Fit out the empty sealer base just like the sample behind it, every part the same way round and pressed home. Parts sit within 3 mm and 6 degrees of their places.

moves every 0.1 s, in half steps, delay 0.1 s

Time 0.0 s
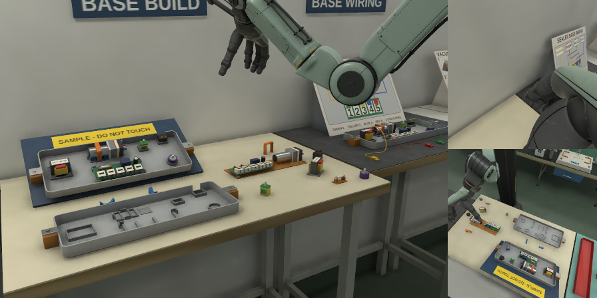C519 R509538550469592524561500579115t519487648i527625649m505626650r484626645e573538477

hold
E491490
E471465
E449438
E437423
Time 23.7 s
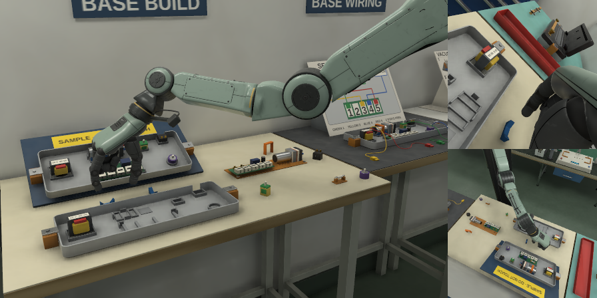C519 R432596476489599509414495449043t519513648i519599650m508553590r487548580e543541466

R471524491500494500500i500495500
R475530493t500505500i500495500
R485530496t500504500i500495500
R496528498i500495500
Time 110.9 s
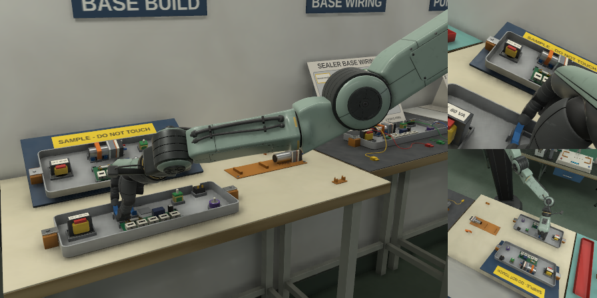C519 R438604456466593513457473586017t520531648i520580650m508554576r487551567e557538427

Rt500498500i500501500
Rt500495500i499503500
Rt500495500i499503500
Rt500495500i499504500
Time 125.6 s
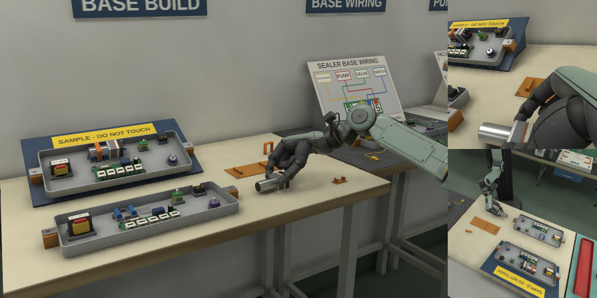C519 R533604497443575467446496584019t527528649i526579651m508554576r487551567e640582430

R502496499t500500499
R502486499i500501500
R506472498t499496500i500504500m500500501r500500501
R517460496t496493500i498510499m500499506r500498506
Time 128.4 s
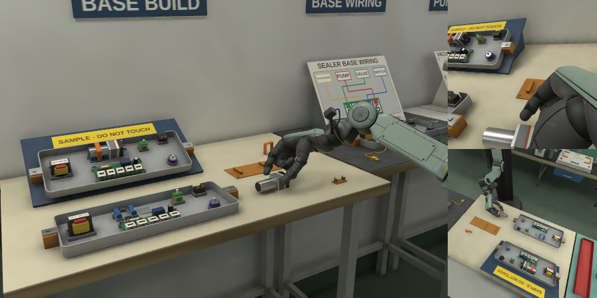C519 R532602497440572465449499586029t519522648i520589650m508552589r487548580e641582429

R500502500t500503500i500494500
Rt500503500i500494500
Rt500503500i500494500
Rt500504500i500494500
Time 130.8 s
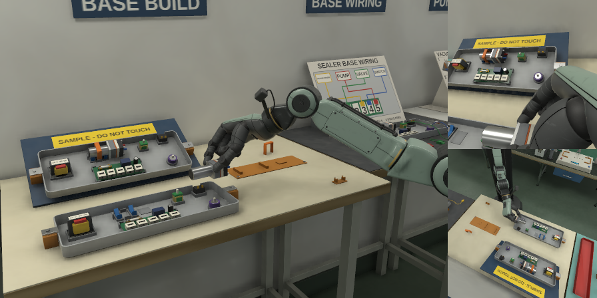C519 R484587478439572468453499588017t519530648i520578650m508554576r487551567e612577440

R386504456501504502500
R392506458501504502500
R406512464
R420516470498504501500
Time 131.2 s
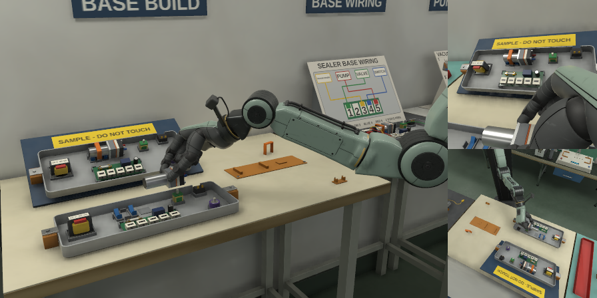C519 R463588469438572470455499589017t519530648i520578650m508554576r487551567e598572440

R438524478
R454528483
R474530491
R489528495
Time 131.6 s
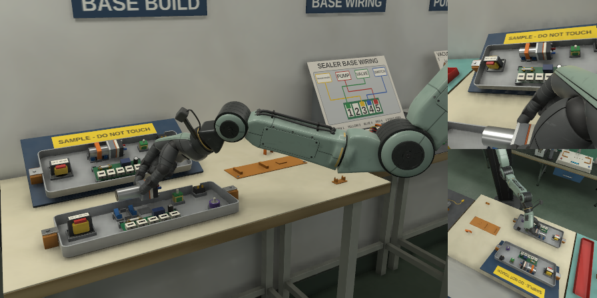C519 R449594464437572470456499590017t519530648i520578650m508554576r487551567e586565439

R498516501
hold
hold
R501500502
hold
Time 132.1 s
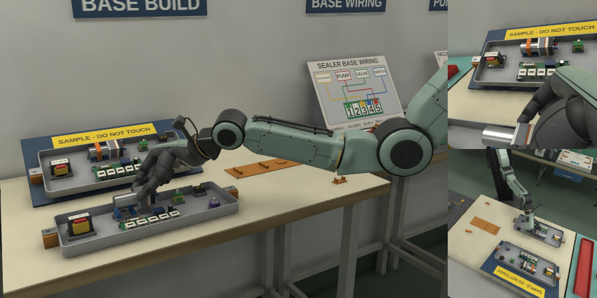C519 R449596464437572470457499590017t519530648i520578650m508554576r487551567e586565439

R500502500
R500506500498500501500
R501510502
R501514502
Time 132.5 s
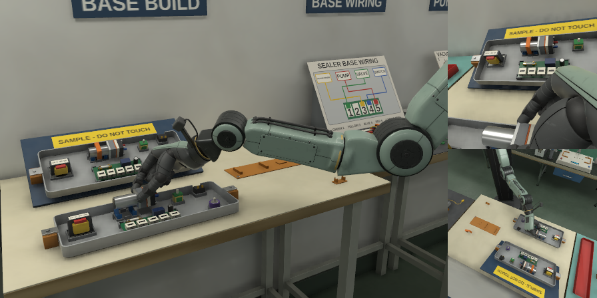C519 R449597464437571470457500590017t519530648i520578650m508554576r487551567e586565439

R500514500
R500514500
R500512500
R500512500
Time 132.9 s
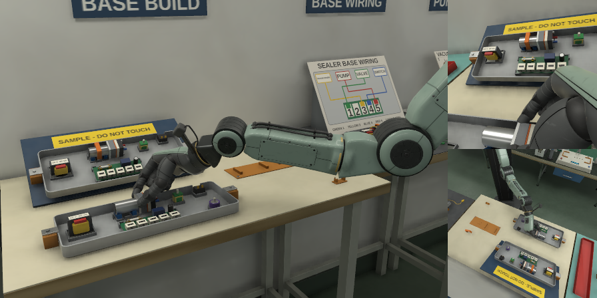C519 R449601464437571470457500590017t519530648i520578650m508554576r487551567e586565439

hold
R500508500500500500500
R499506498
R496506498
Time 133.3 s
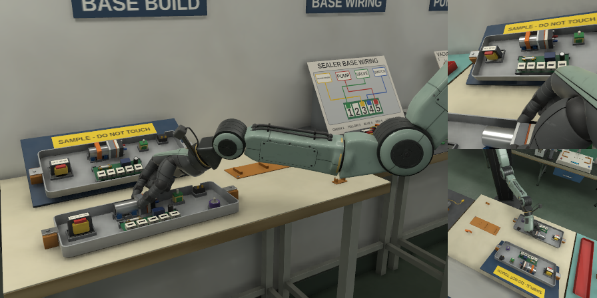C519 R449601464436571470456499590017t520530648i520578650m508554576r487551567e586565439

hold
hold
R499506498
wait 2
Rt503522494i504478493
R499504498t501508498i501492498
R499502498t500499500i500501500
hold
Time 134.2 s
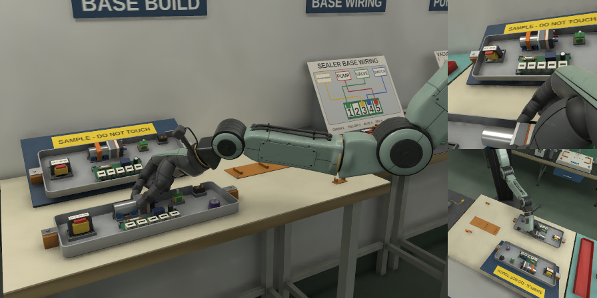C519 R448601464436571470457499590019t520528648i520579650m508554576r487551567e585565439

R500500497
R502496499t500499500i500501500
R500492500t500498500i500502500
R500486500t500495500i499506500m500499504r500499503
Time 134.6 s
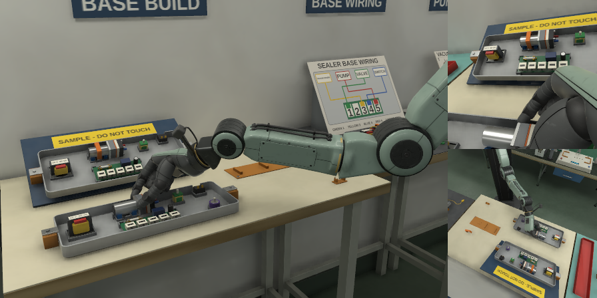C519 R448601463436571470457499590021t520527648i520581650m508554576r487551567e586565439

R503476498t500497500i499506500m500499507r500499506
R508470497t500499500m500500507r500499507
R520466493t500501500m500500507r500499507
R529466489m500500507r500499506
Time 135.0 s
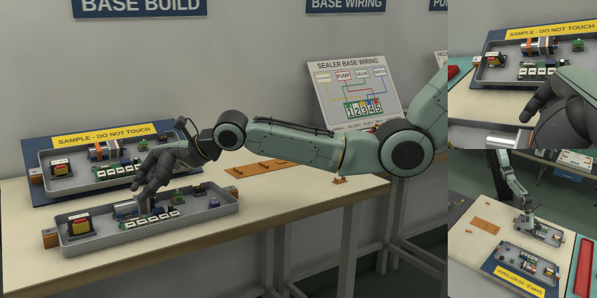C519 R451594463436571470457499590027t520524648i519587650m508553584r487550575e587566438

R531476488m500499505r500499504
R525486490m500500503r500499503
R514496495
hold
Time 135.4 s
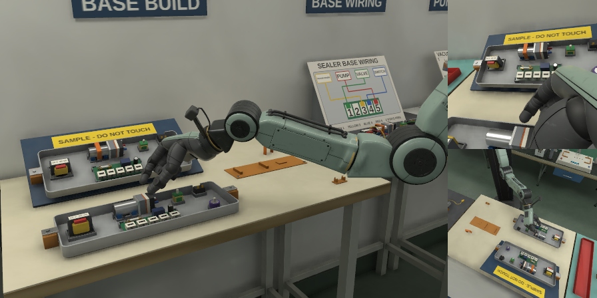C519 R456591461436571470457499590026t520524648i519587650m508552589r487549579e591569437

hold
hold
R507492510500502500500t500498500i500502500
R517488520502508499500t500495500i500506500
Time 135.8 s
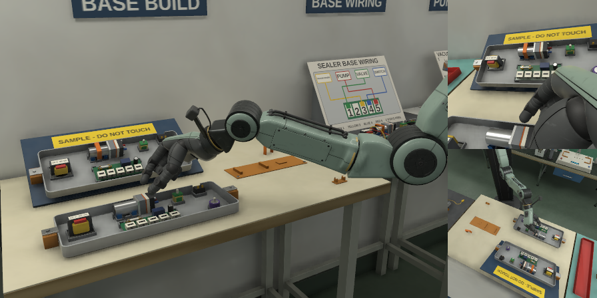C519 R456591461436571470457499590026t520524648i519587650m508552589r487548580e592569437

R530488535500514497500t500491500i500509500
R541490547499520496500t500489500i500510500
R554490562502524496500i500507500
R562490574504530495500i500504500
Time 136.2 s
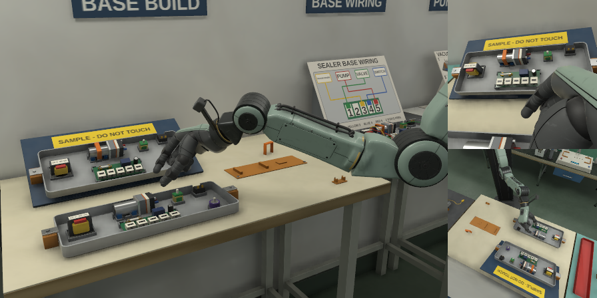C519 R463588470434572478468500595041t519514648i519598650m508553589r487548580e595571438

R572492584501536492500
R576494593501538492500
R578496597501538492500
R581496597501540492500
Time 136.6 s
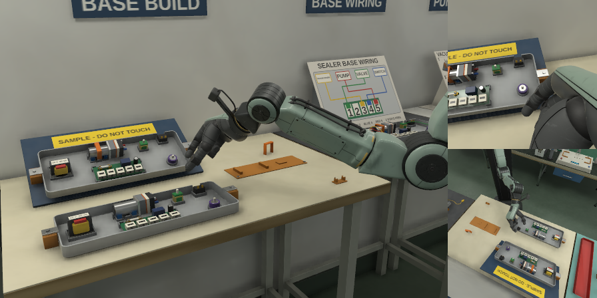C519 R481586493435576499498500600045t520512648i519600650m508553589r487548580e601573440

R579496598501540492500
R578498597500540490500
R578500597499540491500
R576502598499540491500
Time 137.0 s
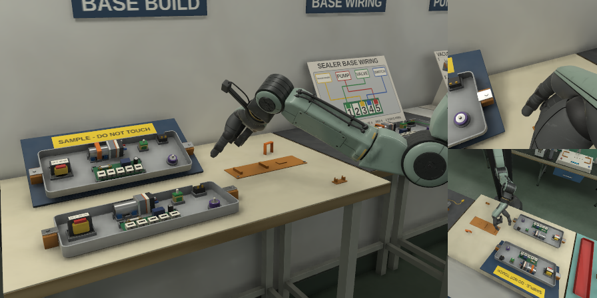C519 R499586516442580517527499596045t520512648i519600650m508553589r487548580e602573445

R577506600499540491500
R576508598499540491500
R574508595499540491500
R569508591497538492500
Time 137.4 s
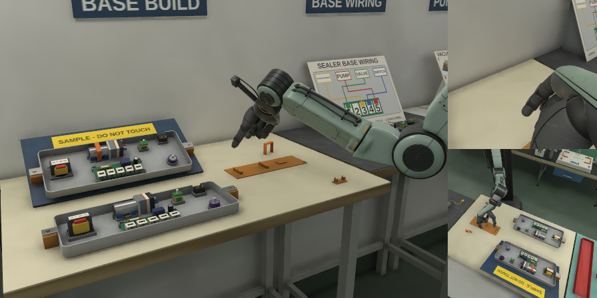C519 R516587538454583531554499584045t520512648i519600650m508553589r487548580e600571452

R561510579495532493500
R554510570498528494500
R546508558498524494500
R538508547498520497500
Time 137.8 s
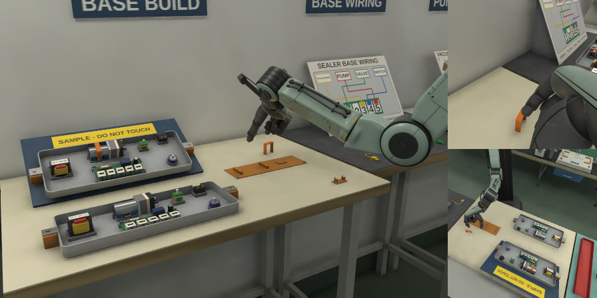C519 R529590554465586537571498571045t520512648i519600650m508553589r487548580e597567460

R525504536499516498500
R520504525499512498500
R510502515
R503500505
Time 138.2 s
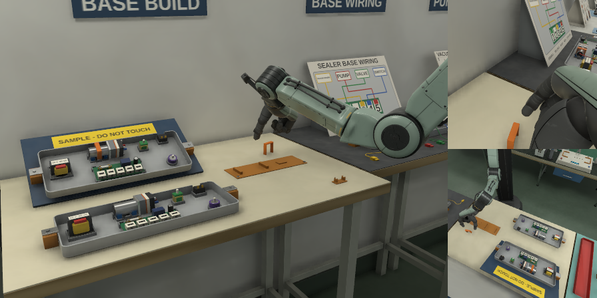C519 R533591560469586539577498564045t520512648i519600650m508553589r487548580e596565463

hold
hold
R506508513t500504500i500498500
R510516525t500507500i500495500
R510524527
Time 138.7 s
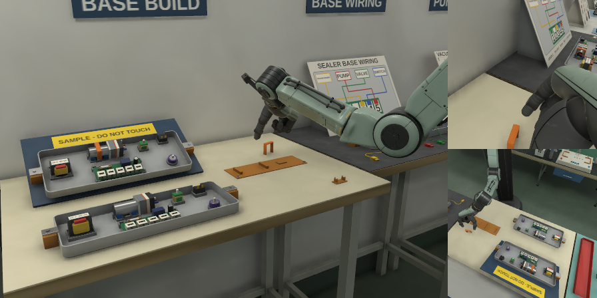C519 R534592562469587539577498564043t520514648i519599650m508553589r487548580e597565465

R507530524502500499500t500505500i500495500
R506532515t500504500i500495500
R503528505i500495500
R500522500t500503500i500495500
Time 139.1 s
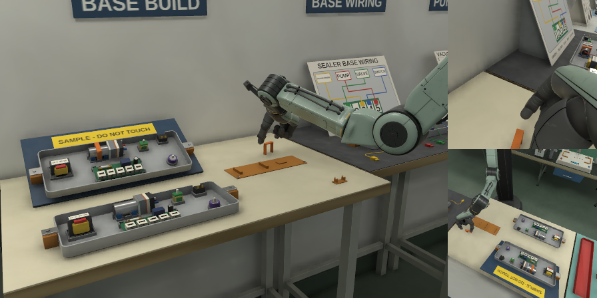C519 R536599566470587540577497564033t519520648i519592650m508553589r487548580e597564466

R500514500t500503500i500495500
R500508500t500503500i500495500
Rt500503500i500495500
Rt500503500i500495500
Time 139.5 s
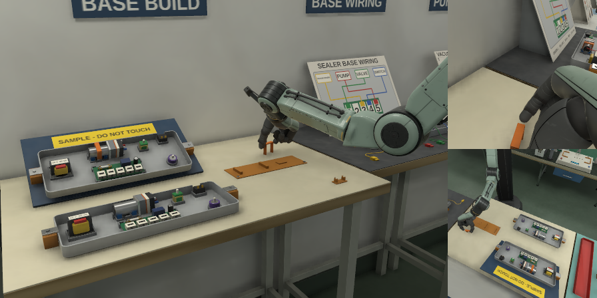C519 R536601567469586540577497564027t519523648i520587650m508553589r487548580e598565466

Rt500504500i501495500
Ri501495500
Rt500504500i501495500
Rt500504500i500495500
